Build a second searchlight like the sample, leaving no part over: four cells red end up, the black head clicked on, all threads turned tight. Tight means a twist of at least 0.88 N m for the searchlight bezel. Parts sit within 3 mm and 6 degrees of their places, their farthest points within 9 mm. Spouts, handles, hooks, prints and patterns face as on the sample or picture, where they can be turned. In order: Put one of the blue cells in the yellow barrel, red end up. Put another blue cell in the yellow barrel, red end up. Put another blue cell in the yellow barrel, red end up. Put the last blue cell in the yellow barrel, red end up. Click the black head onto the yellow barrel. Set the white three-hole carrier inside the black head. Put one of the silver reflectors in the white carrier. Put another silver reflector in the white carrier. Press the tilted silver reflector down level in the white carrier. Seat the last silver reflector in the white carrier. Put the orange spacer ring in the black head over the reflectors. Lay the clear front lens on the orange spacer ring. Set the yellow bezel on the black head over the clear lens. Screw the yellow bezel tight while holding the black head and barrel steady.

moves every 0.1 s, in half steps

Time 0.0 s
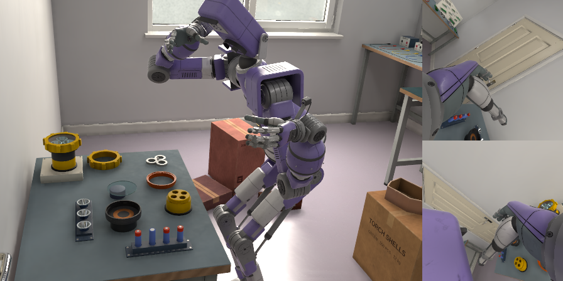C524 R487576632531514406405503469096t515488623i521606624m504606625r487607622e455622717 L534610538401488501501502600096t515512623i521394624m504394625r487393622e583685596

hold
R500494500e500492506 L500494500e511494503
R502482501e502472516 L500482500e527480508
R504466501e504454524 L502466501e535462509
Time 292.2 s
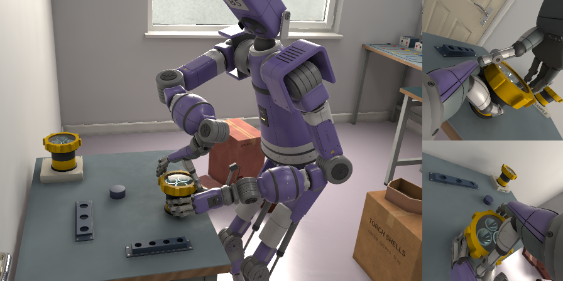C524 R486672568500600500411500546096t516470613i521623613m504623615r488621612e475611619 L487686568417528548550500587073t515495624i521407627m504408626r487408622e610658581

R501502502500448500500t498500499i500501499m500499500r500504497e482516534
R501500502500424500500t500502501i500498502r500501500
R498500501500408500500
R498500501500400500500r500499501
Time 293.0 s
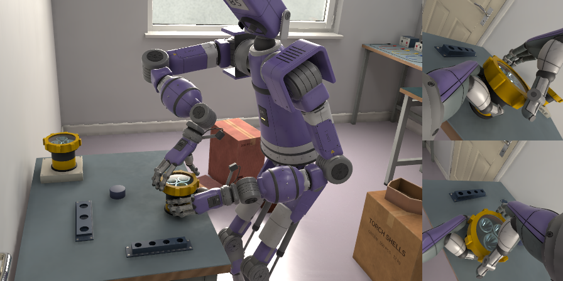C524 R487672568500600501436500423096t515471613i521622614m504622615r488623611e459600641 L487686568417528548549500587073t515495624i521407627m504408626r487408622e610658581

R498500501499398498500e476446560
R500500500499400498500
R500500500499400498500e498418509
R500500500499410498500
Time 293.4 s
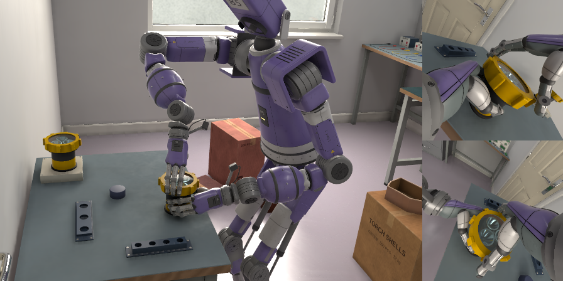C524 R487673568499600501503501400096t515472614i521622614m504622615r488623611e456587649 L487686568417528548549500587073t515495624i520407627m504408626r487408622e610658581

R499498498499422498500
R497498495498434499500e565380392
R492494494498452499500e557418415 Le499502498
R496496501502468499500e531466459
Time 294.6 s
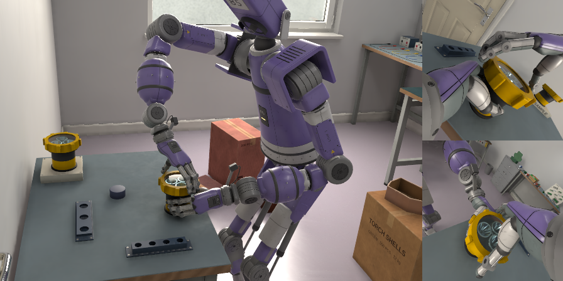C524 R487672568500600499576500435096t516471614i521622614m504622615r488623611e467568629 L487686568417528548549500587073t515495624i521407627m504408626r487408622e610658581

R499500498499410498500e493560487
R500502500500400500500e496578478
R498500501501402502500t500504502i500496503m500496503r500496503e504582474
R499502502501418502500t500505503i500495504m500495504r500495504e508574475
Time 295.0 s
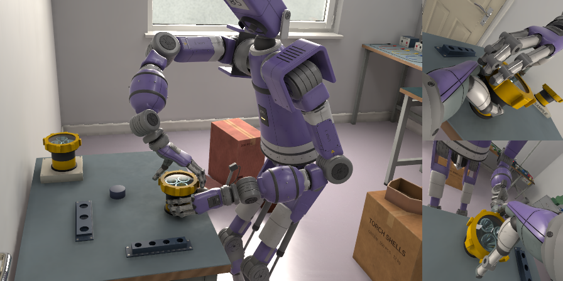C524 R486672568500600499600500491096t516471614i521621614m504622615r488622612e467582625 L487686568416528548549500587073t515495624i521407627m504408626r487408622e610658581

R501502502502438501500t499500500r500495504e512556476
R502500499502466499500i500494503m500495503r500494504
Ri500494504m500497502r500494504
Rm501500500r500494503
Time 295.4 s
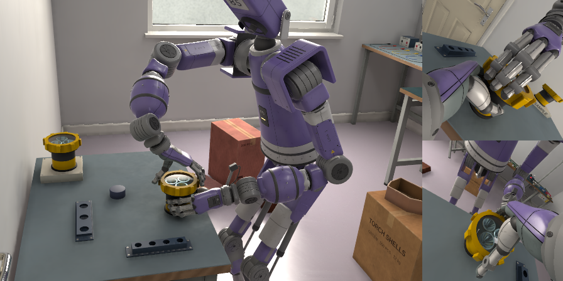C524 R486672568500600500598500520096t515472614i521614620m504617620r488614618e468589622 L487686568416528548549500587073t515495624i521407627m504408626r487408622e610658581

Ri500496502r500494503
Rt500501500i500496502m500499500r500495503
Rt500514506i500490503m500493502
Rt500509504i500494502m500495501
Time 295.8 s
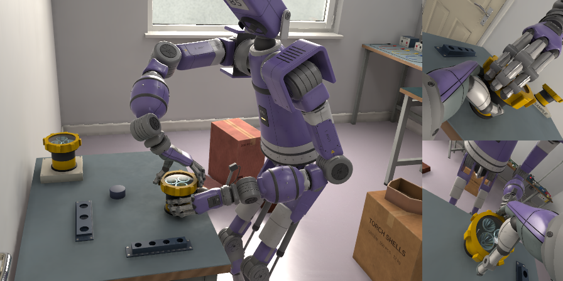C524 R487672568501600500598499520096t515474615i521611621m504616620r488609621e469589622 L487686568417528548549500587073t515495624i521407627m504408626r487408622e610658581

R498502501m500496502
R496502501501508502500t501503502i500495502m500496502r500498501
R496502501501530502500t501505502i500493503m500495502e478510535
R496502501498556501500t502506503i499491504m500493503r500497500e461518564
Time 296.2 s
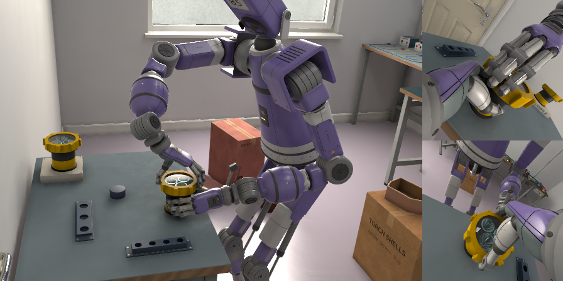C524 R487672568500600501599500512096t514481618i522609622m504614621r488607622e467590624 L487686568417528548550500587073t515495624i521407627m504408626r487408622e610658581

R496504501498582501500t502507503i499490504m500493503
R496504501501598502500t503507502i499488504m500492502e461484582
R497506503501602502500t502508502i499486504m500492502e468476576
R497506503500604500500t502508502i499484505m500491502
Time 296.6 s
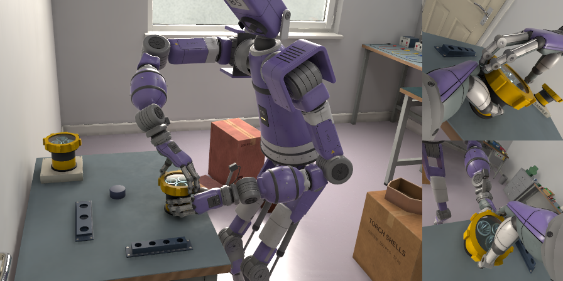C524 R487672567500600500581500442096t515483620i521610622m504614621r488605621e459588640 L487686568417528548550500587073t515495624i521407627m504408626r487408622e610658581

R499506502500604500500
R501504502500598500500t501510503i499483505m500490502
R501504504500570500500
R499504504500546500500t500513503i499482505
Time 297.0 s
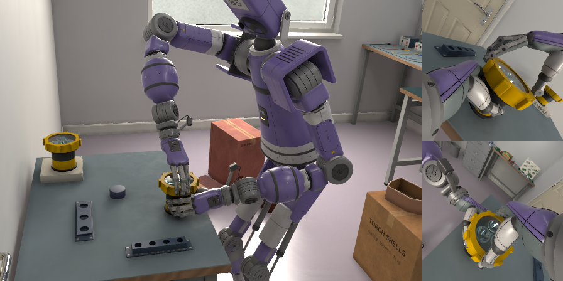C524 R487672567500600499535499406096t515483620i521609622m504614622r488605621e463568636 L487686568417528548550500587073t515495624i521407627m504408626r487408622e610658581

R499506504500534500500e531464461
R501504502500536500500t501514503i499481505m501489502e524476471
R501504502502548501500t501515503i499480505e519484477
R501506502502562501500e516490475 Lt501453490i500516501m499520498r501510500
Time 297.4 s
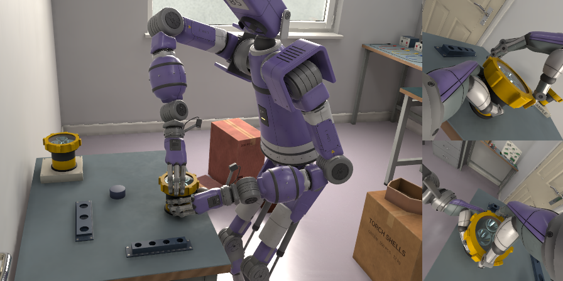C524 R487672567501600499511499401096t515483620i521609622m504614622r488605621e468562630 L487686568417528548550500587073t515495624i521407627m504408626r487408622e610658580

R499506504502568501500t501517503i499479505m501488502e513500478
R501506504501568502500t500518504i499478505m501487502e504512484
R501506502500568500500t500519504i499477505e492528494
R501506502502568499500e484546500
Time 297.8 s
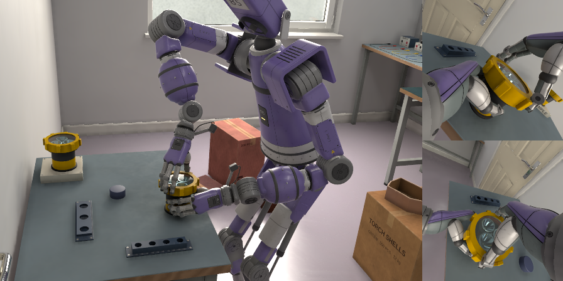C524 R486672567500600499458499409096t515483620i522608623m504614622r488605621e469564628 L487686568417528548550500587073t515495625i521407627m503408626r488408622e610658580

R501506504502568499500t501522504i498477505m500486502e478562504
R501506504502570499500e478578504
R501506504502568499500t501524504i498476505e484588500
R501506504502570499500t501525504i499475505m501485502e489598499
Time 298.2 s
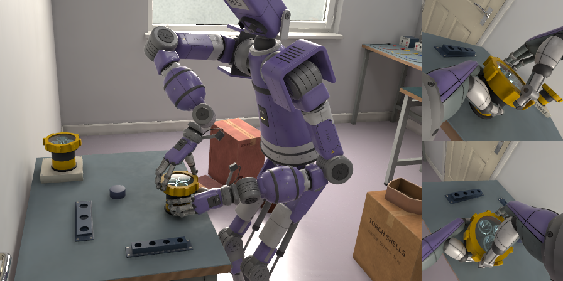C524 R486672567500600499420500440096t515483620i521608623m504614622r488605621e465578629 L487686568417528548550500587073t515495625i520407627m503408626r488408622e610658580

R502506501502568499500t501526504i499473505e497602495
R501506502502568499500
R502506501502568499500t501528504i498472505m501483502e517580479
R502506501502568501500e523592484
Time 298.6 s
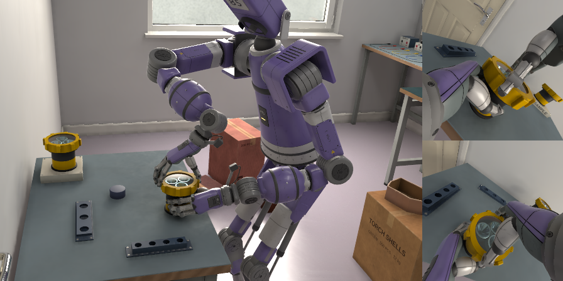C524 R486672567500600499401500484096t514484621i522608623m504614622r488605621e466596626 L487686568417528548550500587073t515495625i520407627m503408626r488408622e610658580

R501506502502570499500t501530504i498470505e529604491
R501506502500564500500e534594489
R501506502500546500500t503532504i498468505m500481503e529568492
R501508504502534499500
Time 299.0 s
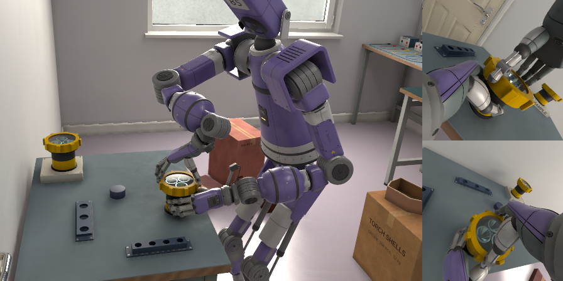C524 R486672567500600499402501521096t510484621i523608623m506615621r488605621e471613625 L487686568417528548550500586073t515495625i521407627m503408626r488408622e610658580

R500500500500496500500t508534504i496466505m499479503e498494501 L500500500500500500500
hold
Rt508534504i496465505m499478503
hold
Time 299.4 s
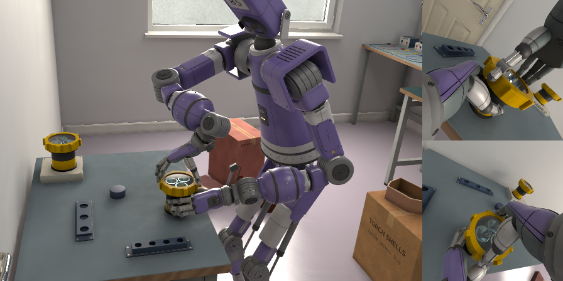C524 R486672568501600499401501516096t516484621i521609622m503614622r488605621e471612626 L487686568417528549551500586073t515495625i520407627m503408626r488408622e610658579

hold
R499502498501514502500e509518496
R500504500501524502500t503534503r500499500
R500504500501528502500e515512486
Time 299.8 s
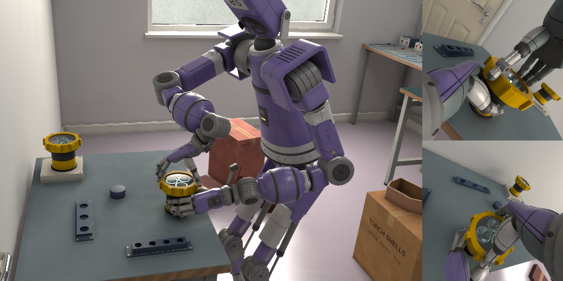C524 R487672567501600499403501525096t512484621i522609622m504615622r488605621e472615625 L487686568418528550552500586073t515495624i521407627m503408626r488408622e610658578

R498504501502528501500e511494481
R498504501502530501500t509533504i497464505r500495501e511488479
R498504501501532502500e511488479
R498504501501532502500t513533504i496464505r500496501e511490481
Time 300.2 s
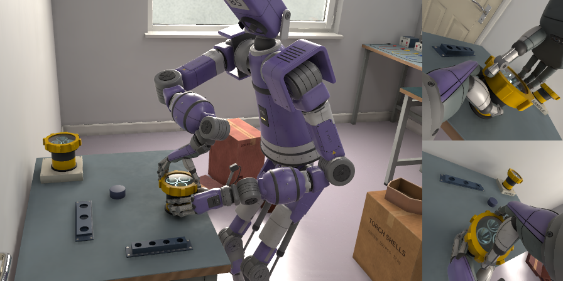C524 R486672567501600498408501540096t508484621i524608623m506615622r488604621e473612622 L487686568418528550552500585073t514495624i521407627m503407626r488408622e610658577

R500504500502530501500e511492481
R500504500502524501500t516533504i495464505m497478503r500497501
hold
Rt518534504i494463505r500496501
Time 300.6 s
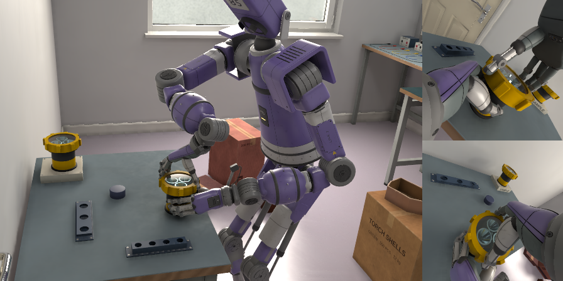C524 R486672567501600499412501547096t508484621i524608623m506615622r487605621e474611620 L487686568419528551553499585073t514495624i521407627m503407626r488408622e611658576

Rr500495502
R500500500500500500500 L500500500500500500500t504453490m501520497r500510500
Rt518534504m496478503r500494501
hold
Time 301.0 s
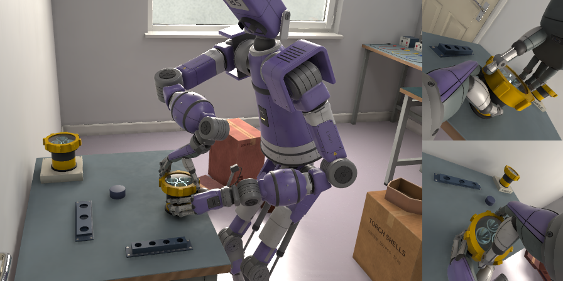C524 R487671568501600499410502544096t515483621i521609623m503614622r486602622e473610621 L488686568420528553555499583073t514495624i521407627m503407626r487408622e611657572

hold
Rm499479502r501499500
Rt506526505i497476505m500487502r501500500 Lt503468496i499510501m501514499r500507500
R498504499502512501500t502505502i499494502m500497501r501500500 Lt501492500i500502500m500503500r500502500
R498506499502510501500t500500499i500501500m500501500r500500501 Lt500501500i500499500m500499500r500499500
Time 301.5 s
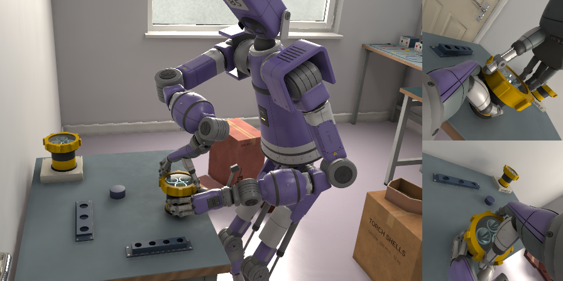C524 R486672567501600499411501546096t512481620i521609622m503615622r486603622e474610620 L487686568420528553555499583075t514496624i521406627m503406626r487407622e611657572

R499504498501502502500t502499499i500501499m500501499r500501500 Lt500501500i500499500m500499500r500499500
R500504500500492500500t503500499i500501499m500502498r500502500e501510504 Lt500501500i500498500m500498500r500498500
R500504500500486500500t503498499i500501499m500502498r500503500e499518511 Lt500502500i500499500m500498500r500498500
R500502500500484500500t502494497i500506496m500506495r500510496 Lt501507500i500493498m500493500r500494500
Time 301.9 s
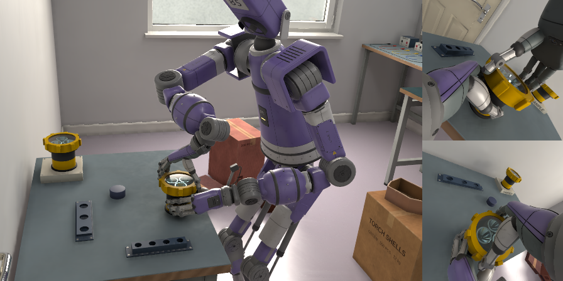C524 R487672568500600499408501539096t514480619i521613621m503617620r486605622e474612621 L487686568419527551553499585080t514499624i521403627m503404626r487404622e611658575

R499500498500486500500t502489493i500513490m501509492r501521487e498508507 Lt501515499i500483493m500488499r500491500
R498498499500490500500t499490494i500513489r502522485 L499500498500498500500t501514498i500478489m501487497r500488499
R500494500t497495496i500507494m501503497r503515488 L499502498500496500500t501508499i500487493m501493498r500492499
R501486502t500499498i500501499r501503497 L505500495498494501500i500497498m501499499r500497500
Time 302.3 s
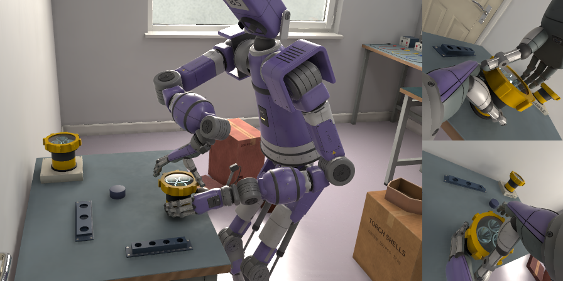C524 R486671567500600499406501534096t513470613i521625611m504625613r488627607e473613623 L487686568418528550552500586096t515513623i521384617m504391624r487392621e611658577

R501472502i500499502r500498502e493476498 L516496490i500503502m500502501
R498462509t502500500e487458497 L527490485500498500500i500504503
R496456524m500499500e478450510 L538486478i500504503
R489454544e467444525 L548482471i500505503
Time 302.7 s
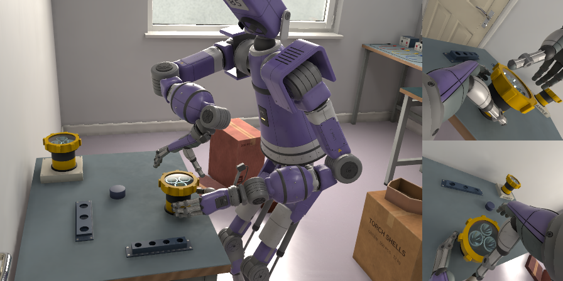C524 R486663571500600499406501534096t515470613i521624613m504624614r487625610e470606623 L494684564417528548550500587096t515513623i521388621m504393625r487393622e615655576

R484458566e461430539 L556474467i500505503
R481466579e461418549 L559468466i500505503
R482472581e468418552 L556462467
R484478572e477430547 L548462471
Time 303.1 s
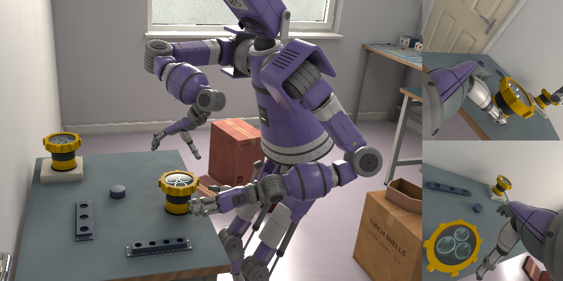C524 R482657585500600498406500534096t515470613i521624613m504624614r487625610e462590633 L505678557417528548550500587096t515513623i521393624m504393625r487393622e627645568

R490486550e484458535 L534472479
R493492529 L520484489
L509494494
R499498502
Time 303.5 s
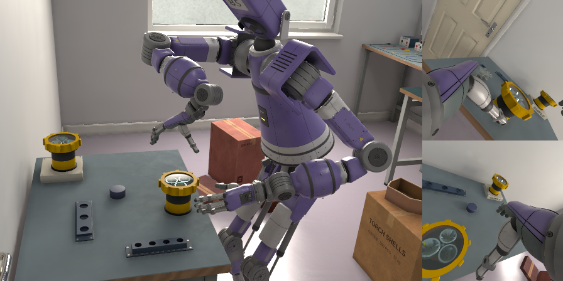C524 R481655592500600499406501534096t515470613i521624613m504624614r487625610e460584639 L510674554417528548550500586096t515513623i521395624m504393625r487393622e631639564

L500500500
R500500500
hold
L500500500
